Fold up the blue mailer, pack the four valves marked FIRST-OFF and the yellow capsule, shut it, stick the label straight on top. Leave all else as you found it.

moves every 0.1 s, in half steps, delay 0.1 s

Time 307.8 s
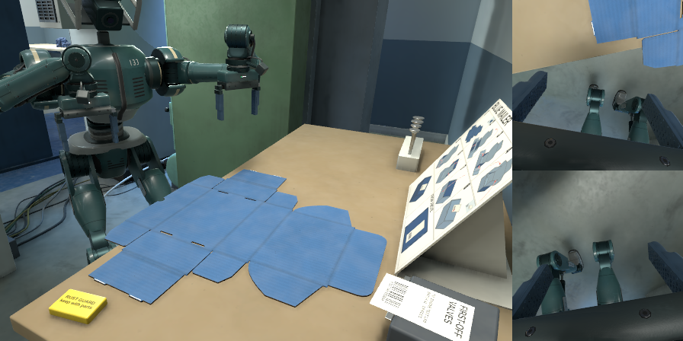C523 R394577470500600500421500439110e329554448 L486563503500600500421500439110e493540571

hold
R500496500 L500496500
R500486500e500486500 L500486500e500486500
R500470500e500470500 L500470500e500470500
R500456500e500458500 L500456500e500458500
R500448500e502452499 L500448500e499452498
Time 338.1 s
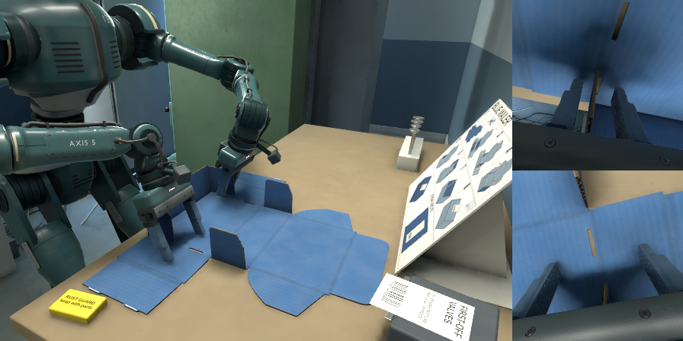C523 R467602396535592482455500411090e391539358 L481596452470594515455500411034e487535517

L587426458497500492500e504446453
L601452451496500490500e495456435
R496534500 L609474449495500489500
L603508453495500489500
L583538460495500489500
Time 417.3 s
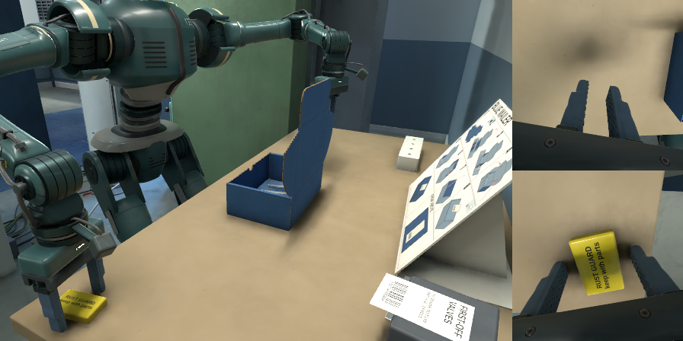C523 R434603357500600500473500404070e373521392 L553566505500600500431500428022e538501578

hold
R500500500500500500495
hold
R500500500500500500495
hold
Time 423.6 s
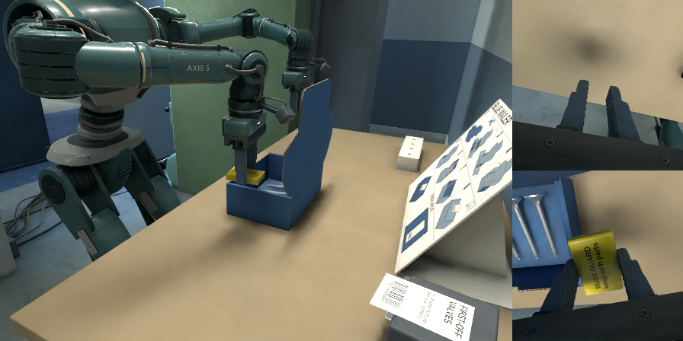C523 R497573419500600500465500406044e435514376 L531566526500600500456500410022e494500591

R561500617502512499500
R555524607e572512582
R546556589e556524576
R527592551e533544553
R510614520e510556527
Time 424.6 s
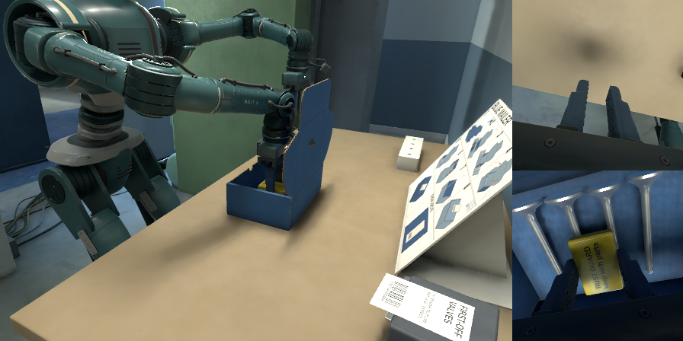C523 R513597450500600500456500410044e457527401 L531566527500600500456500410022e494500591

R499506498
hold
hold
R499504498498500501514 L515484474496524498518
R499496498498500501512 L528466447491550496500
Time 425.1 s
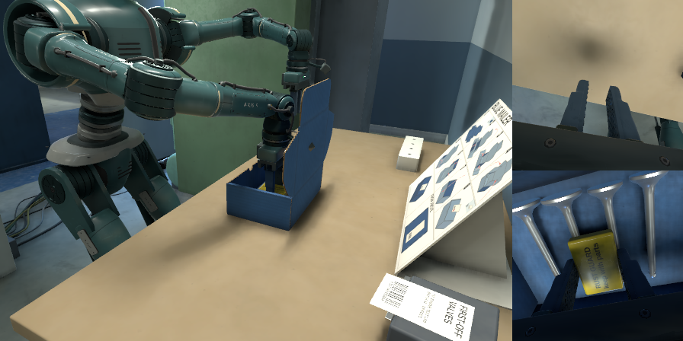C523 R513598450501600500456501410044e457528401 L531566527500600500456500410022e494500591

R502456499 L536456433491562496500
R501410497 L534458434491562496500
R495390484e494440475 L534460437490562495500
R489396467502496499484 L535460436488562496500
R481424439505482492500 L534458434490560495500
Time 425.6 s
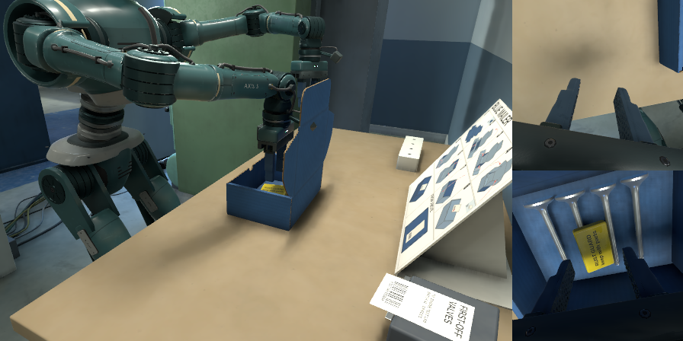C523 R513584449501600500456500410056e456520399 L539556511501600491418495443040e499498581

R472452414506464482500 L532458433491562496500e519488439
R468474400506450475500 L531458436491562496500
R469482397508442471500 L531460436490560495500
R469488397510440470500e380504417 L525472430490560495500
R466488396509440469500 L515484422490562495500
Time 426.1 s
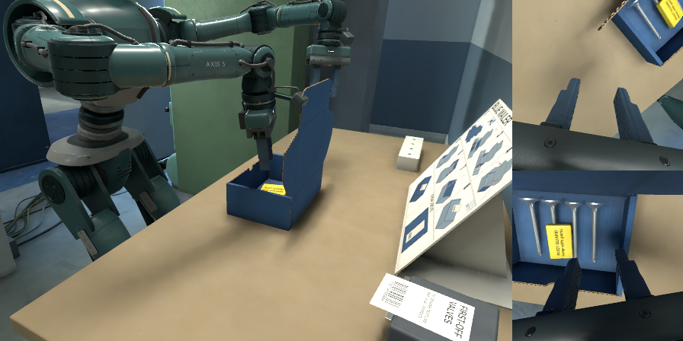C523 R506571428515598508489510401040e437516378 L547545494496598482400495495040e504496564

R470480399507440470500 L504498420490562495500
R474470398507438470500 L497508424490558495500
R488454404508438471500 L495508451493536497500
R499440411510438470500 L498504482497514499500
R513428422509438469500
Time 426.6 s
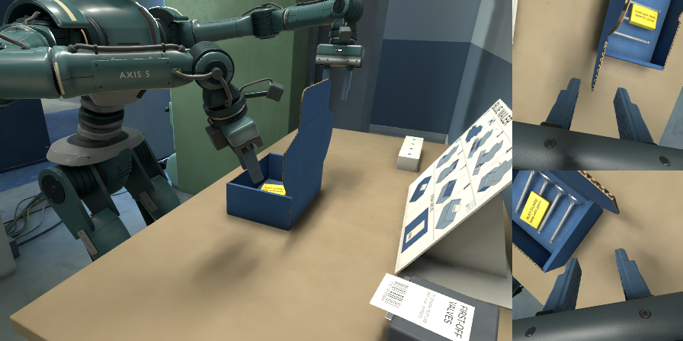C523 R499564402530590530546514412040e409517365 L549544476489597477410500543040e507499546

R524428436509438469500
R549456488507438470500
R567486536508442471500e584506525
R550502542506464482500e562504520
R521502518e524502509
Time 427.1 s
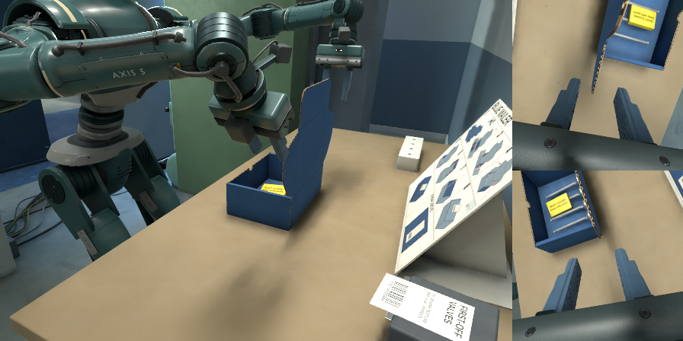C523 R508551393529578556587503451040e418518368 L549544476489597477410500544040e507500546

R501500502499498498500
R499500498499500498500
hold
R500502500
hold
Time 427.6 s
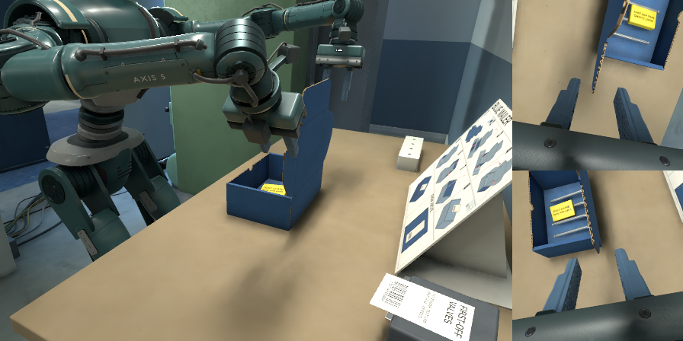C523 R511551395528576558590500456040e420518369 L549544476489597477410500544040e507500546

hold
R504514510499502503500 L500518493501498502500
R507530519500502504500 L500538488e503510486
R511538526 L497548488
R512538528 L495546489
R513536529 L494546490
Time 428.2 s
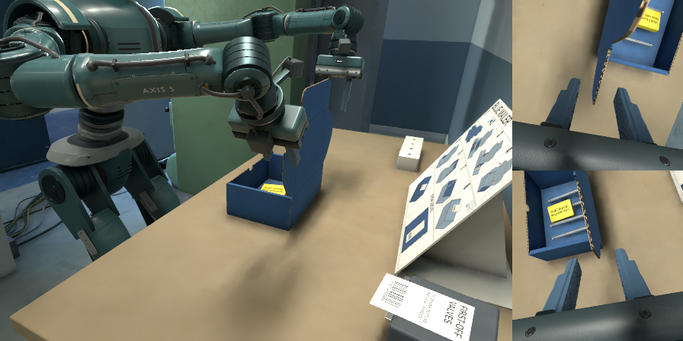C523 R513557399527577558589502455040e422520369 L548552473488597477410499543040e507502544

R511534526 L494544490501500502500
R508520516 L497528495
L499510498
R500500500
R499500498500500500493 L500498500500500500493
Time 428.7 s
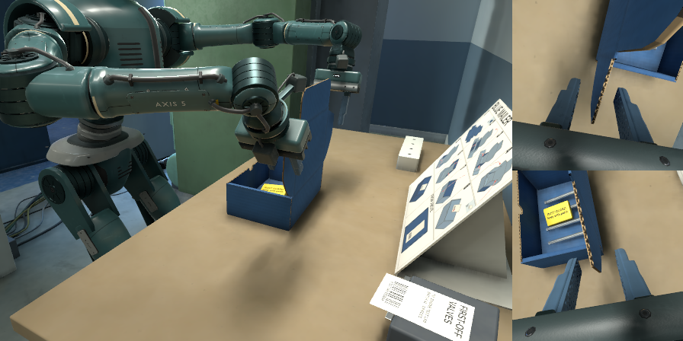C523 R515562404527577558590502456040e424523371 L547559472487597477410498543040e507506543

hold
R500500500500500500493 L500500500500500500493
R500500500500500500493 L500500500499500498493
R500500500500500500493 L500500500500500500493
R500500500500500500493 L500500500500500500493
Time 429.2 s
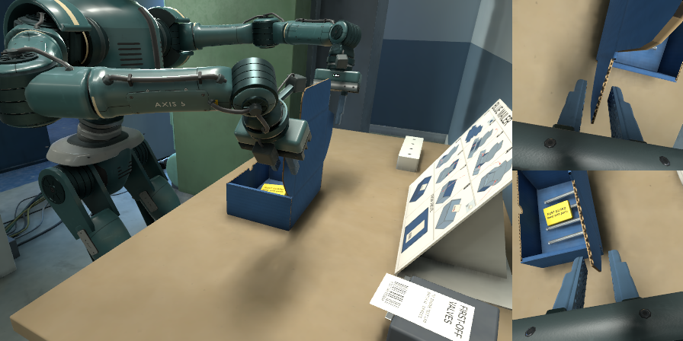C523 R515563404527577558590502455023e424523371 L547559472488597477410499543022e507506544

R500500500500500500493 L500500500500500500493
R500500500500500500493 L500500500500500500493
R500500500500500500494 L500500500500500500494
R500500500500500500496 L500500500500500500496
R500500500500500500497 L500500500500500500497
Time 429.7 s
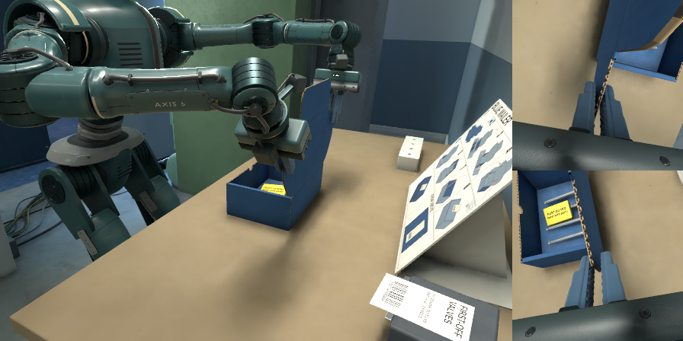C523 R515563404527577558590502455007e424523371 L547559472487597477410498543006e507506543

R500500500500500500497
L502500499500500500497
hold
L500500500
R500500500500500500497 L500500500500500500504
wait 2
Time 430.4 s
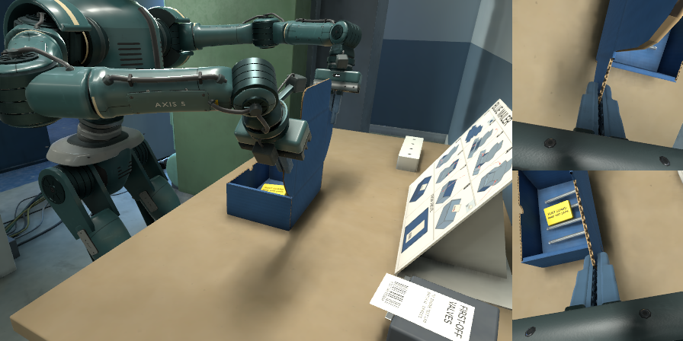C523 R514563404527577558590502456002e424523371 L547559472487597477410498543002e507506543

R500500500500500500504
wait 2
R492500505499524498500 L492500503499478498500
R481500512498546497500 L484500505498454497500e501484547
R476500518497554495500 L478500507497444495500
R479500520498554497500 L479500504498444497500
R480500522501556497500 L479500501496444498500
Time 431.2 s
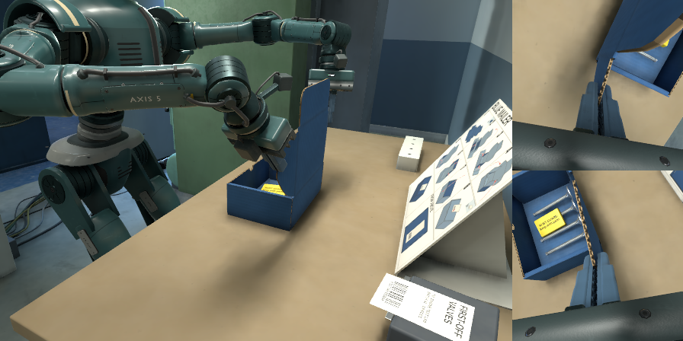C523 R511563406543577548575499434003e413522367 L544559473496597474402501519002e507504551

R481500523501554497500 L478500499496444498500
R484500527501554497500 L479500497496444498500
R486502527501554497500 L481500495496446498500e495476510
R490502530502556496500e517500504 L480500494495446496500
R492502529502556496500 L479500492493444497500
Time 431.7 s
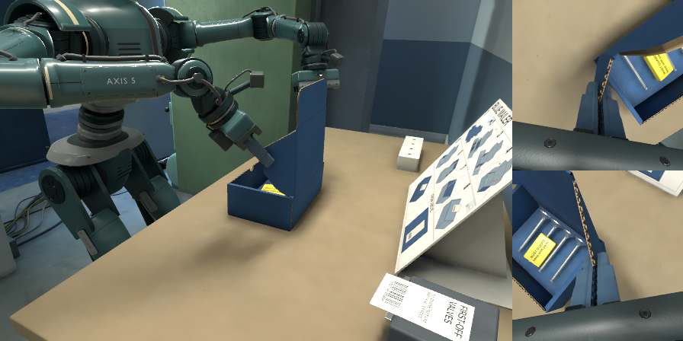C523 R507563412563575521534497406002e405520364 L539559473511596474405503469003e506500558

R496502528502556496500 L480500491494444499500
R501504528502556496500 L484500489494446499500
R502504527501556494500 L484500486493444497500
R504504526501556494500 L484500486493444497500
R506504525504556495500e587524545 L486500485492446498500e499484472
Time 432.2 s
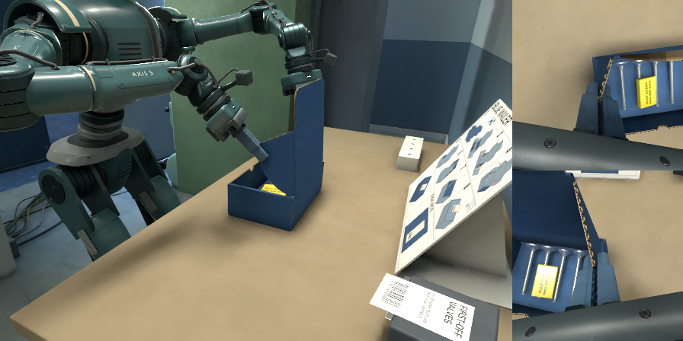C523 R505564419569572488485498401002e418524369 L534560471525594479432502427003e506495555

R507506522503554493500e582522548 L486502485491450496500e498484471
R496514517497532483500e544526534 L482508494488470484500
R483522511488510472500e508528514 L476514508485490472500
R476530510481500465500 L472522515484500463500
R478534509480500463500 L472528515482502459500
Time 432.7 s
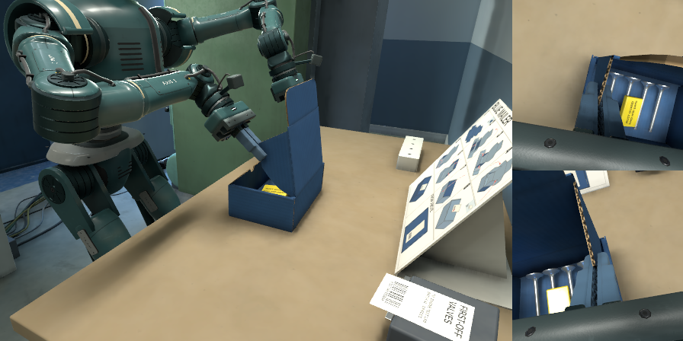C523 R505566424571560463453501412003e432531377 L530562469542589481459499409003e505492553

R479538508478500462500 L472534515481502458500
R480540505478498462500 L473536514482502459500
R483540503477500463500e498544520 L480538513483502461500
R488536503480502468500e506538525 L482536509485502465517
R492524503487502480500 L489524505490500480500
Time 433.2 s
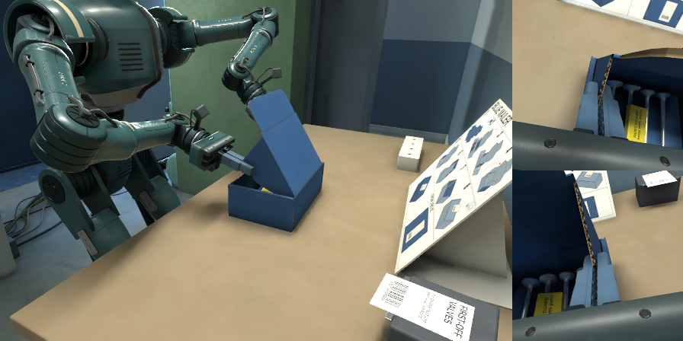C523 R499574427587522457455502411003e430543380 L523569473571561466457499410003e507501555

L497510502
R500504500
L495498503500500500500
L467478516e498488504
L445460532e496476512
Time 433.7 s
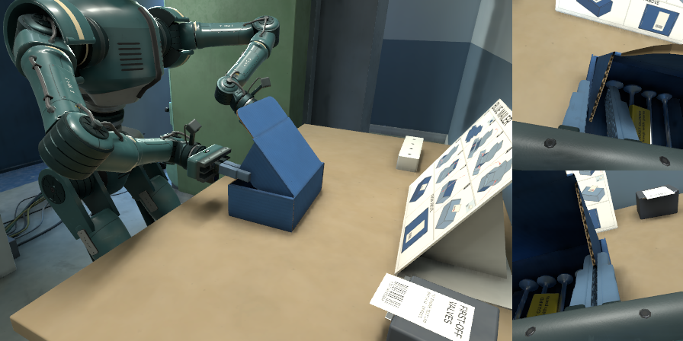C523 R498577427589511456455502411002e430546383 L521572474576553463457498410020e507506554

L471462556e489476547
L515478573503500501500
L538484580510508501500e469490628
L541478573518520503540e451492641
L537458552529534505500e440478627
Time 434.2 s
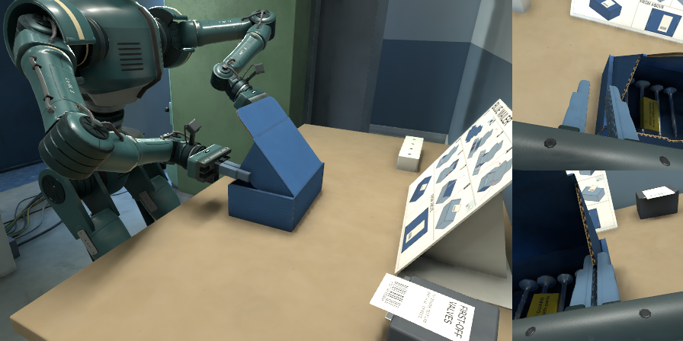C523 R498577427589511456455502411002e430546383 L518564489575554462455501411020e504501571

L531438528539546506500e442448588
L525424503543552509500
L520418487543554509500
L512420474543552509500e485432483
L504426465545552508500e500444458
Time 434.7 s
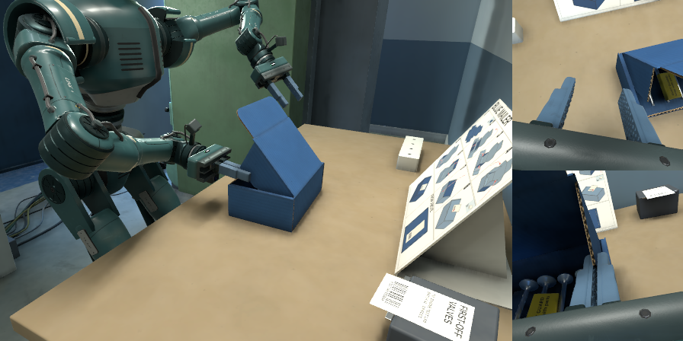C523 R498577427589511456455502411002e430546383 L526549495555571457424522440055e490487590

L488448446545554508500e514446428
L475466429545554508500
L465488421545554508500
L460502421543552509500
L460508424543552509500
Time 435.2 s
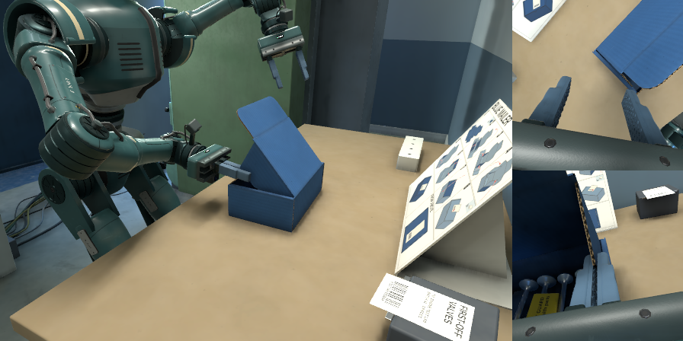C523 R498577427589511456455502411002e431546383 L522536480531590468405531493060e494474571

L460508424542552507500e511490373
L461506423535544507500e501494377
L465504425526532505500
L478504453514518500500
L491502482504506500500
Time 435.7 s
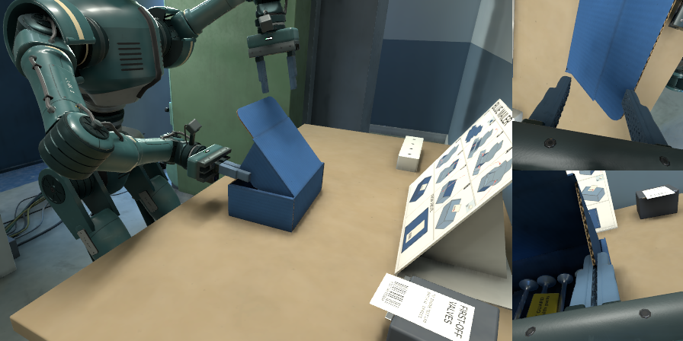C523 R498577427589511456455502411002e431546383 L512538460516598491410518541060e496472539

hold
hold
hold
hold
L503500501
L504500502
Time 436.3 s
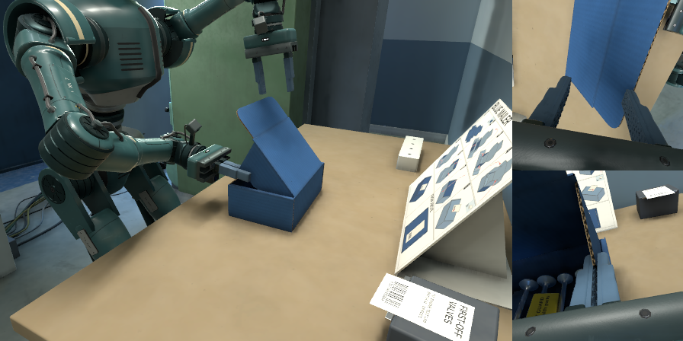C523 R498577427589511456455502411002e430546383 L511538458516598492412518543060e496473536

hold
hold
hold
R499502498501502502490 L494540501500498500500
L485574502500494500500
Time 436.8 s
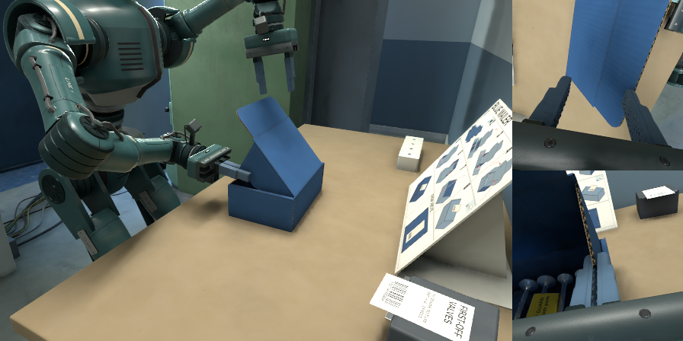C523 R498577427589511456455502411002e430546383 L511538458516598492412518543060e496473537

L482576504e509520492
L483554506e504510495
L487548506e505512497
L494548501e507516493
L502548499e508518490
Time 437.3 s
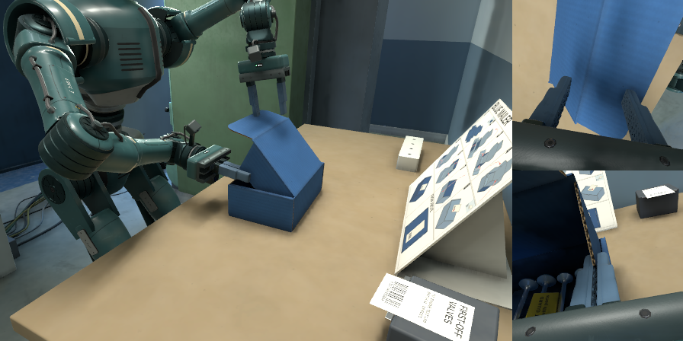C523 R498578427589511456455502411002e430547383 L507553459516598493410517541059e498477536

L508546495
R502500499 L515542493
L518536491
L522532491503500505500
R502500499499500503520 L522528491505500511500
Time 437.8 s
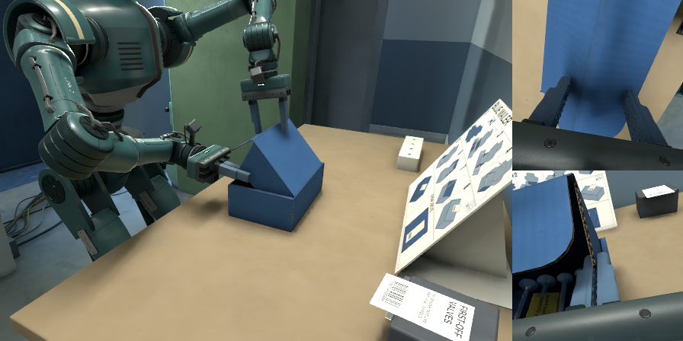C523 R498578427589512456455502411002e430547383 L509563458516599493410517541060e500482533

L516522492504500510500
hold
hold
R495500503501500502500
R476500515503490512500
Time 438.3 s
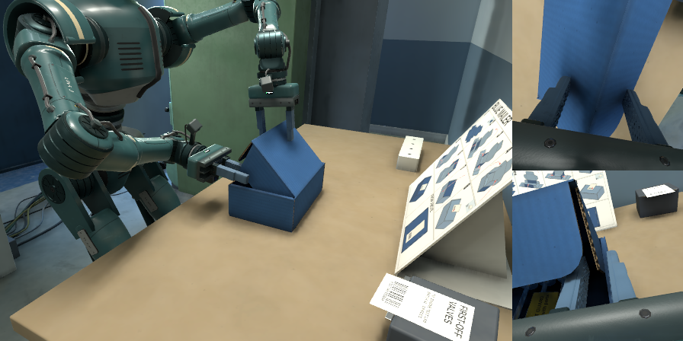C523 R498577427589512456455501411022e430546383 L512566457510599495410511541060e502487531

R454500528508478524500
R443500538512472530500e472470466
R444500530511472529500
R448498485505482520500
R452496434e405446441 L503504501
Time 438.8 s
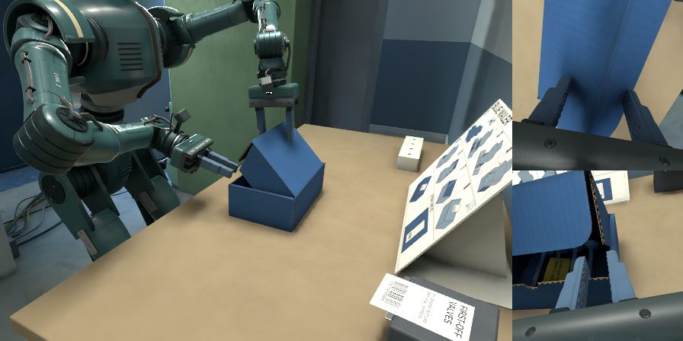C523 R487577433591532473471500404022e424541376 L512566457510599495410511541060e502487531

R456494407e382438443 L503518501499500494500
R460494409e378440456 L503534501496500490500
R476496442 L502540499494500487500
R492500479 L502540499494500483500
L500536500492500479500e494490490
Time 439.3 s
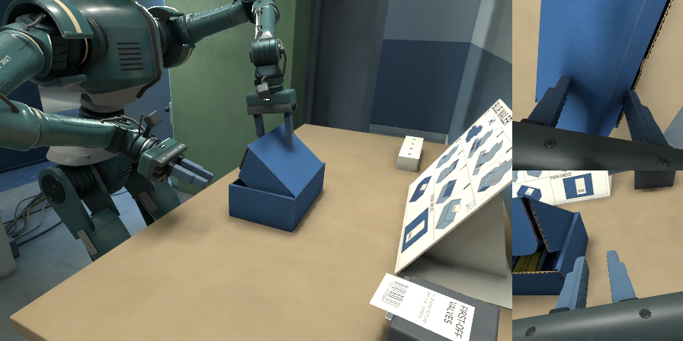C523 R477576415590536476474500403022e399528365 L512571457515599493410517541061e502488531

L497530502492500479500e492484491
L495524503492500479500
L493522504493500485500
L493516504498500497500
L493514504504500510500
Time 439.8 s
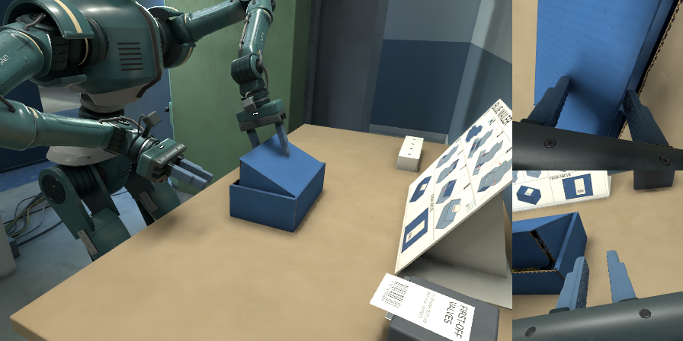C523 R477576415590536476474500403022e398528365 L510578458532594485415535539062e500485528

L492512505510500520497
L490510506511500526500
L487510506510500524500
L484514508509500522513
L479516511511500521500
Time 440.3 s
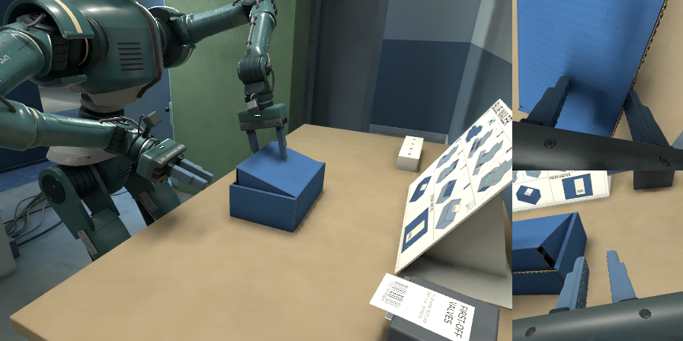C523 R477576415590536476474500403022e398528365 L508580458519598491411521541062e502489529

L475518513510500520524e503516493
L479522511508498516500
L482524509505498511500
L488524507504500507500
L493522504
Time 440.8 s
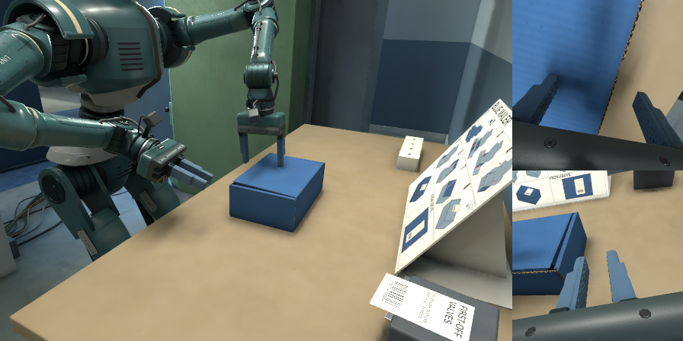C523 R477576415590536476474500403022e398528365 L503584461505600498409506541086e503493528

R499500498 L497516502
hold
hold
hold
hold
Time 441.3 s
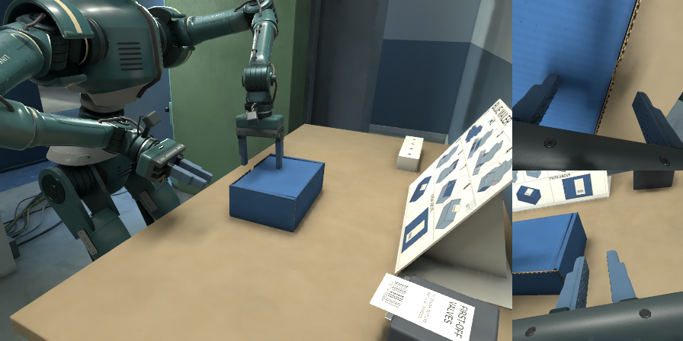C523 R477576415590536476474500403022e398528365 L503585461506600497409506541086e503494528

hold
R504500500
hold
hold
R502502499
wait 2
R534504467480492513508 L497490502501500506503
R566508436458486524500 L497462502
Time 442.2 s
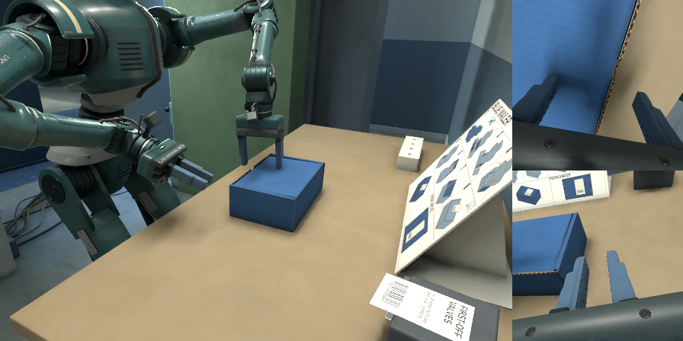C523 R477576415590536476474500403022e398528365 L503585461506600497409507541086e503494528

R580506420448482530500e516454495 L504426507
R577508424447482533500e531456497 L509406518502500503460
R577506424449482532500e539462502 L526416538502500503460
R578508421447484533500e545470505 L545436557502500503460
R578508421446482531500e553468509 L560460574502500503460e501484574
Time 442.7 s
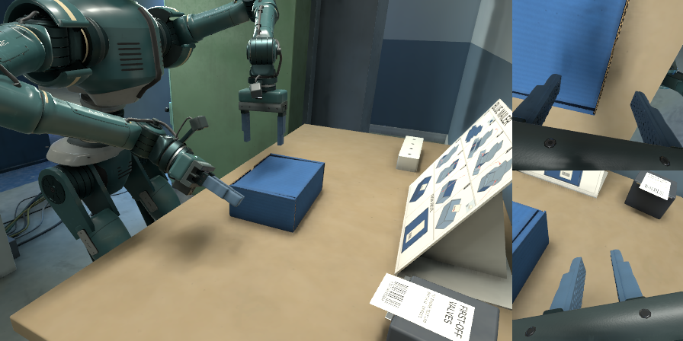C523 R496578396583547471494455411030e404518364 L505569465503600499409503541076e502486536

R576508422446482531500 L566474579e500492573
R576506422448484530500e557482516 L567482581501500502500e501502570
R576506422449484532500e559492520 L567482581501500502500e499504567
R576508422449484532500e559500522 L568482580e496504561
R576506422450484529500 L563484574503500501500e494506551
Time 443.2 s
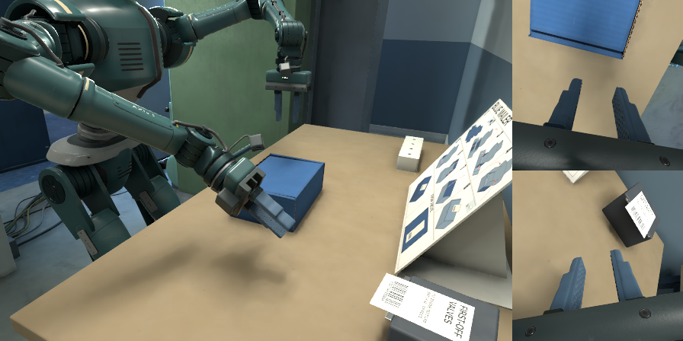C523 R517580375575552459523421443030e418512368 L522561485501600499409501542036e502484556

R576508422462488522500e558510530 L540490548e496504531
R574504426476492515500e553518528
R544506454e529518517
R516504483497498502500
hold
